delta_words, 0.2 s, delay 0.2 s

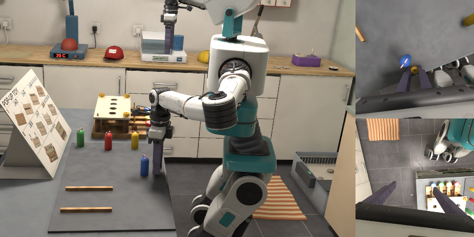R -17 382 1982, 0 100 0, -10 0 -99, 128. L -26 664 1290, 0 100 0, 15 0 99, 23. Base. Camera 693, 2 35 94, 100 -7 0

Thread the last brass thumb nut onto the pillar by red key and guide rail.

R right 0 L left 4 up 72 away 5 ccw 1 close 23 B500500500
